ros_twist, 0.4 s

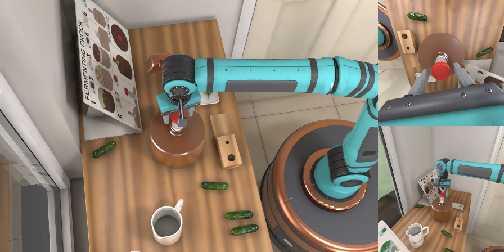R 700 1 1033, 0 0 -100, 94 34 0, 62. Camera 711 583 2224, -3 -42 -91, -100 0 4

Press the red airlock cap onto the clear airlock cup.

twist: {linear: {x: -0.017, y: 0.000, z: 0.096}, angular: {x: 0.00, y: 0.00, z: 0.00}}
gripper: {position: 0.090}
